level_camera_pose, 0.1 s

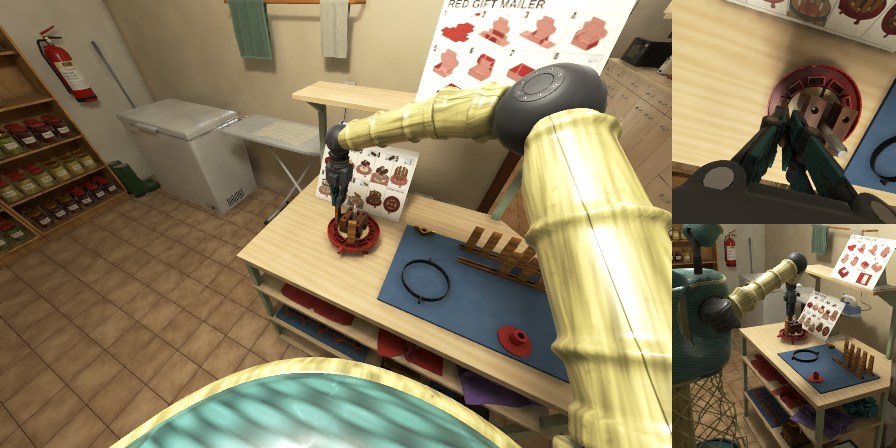R 10 536 684, -1 100 0, 88 0 -48, 7. Base. Camera 711, 0 70 72, 100 0 0
R503634421499600500588500452007 B500500500

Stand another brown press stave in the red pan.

R503635421499600500588501452000
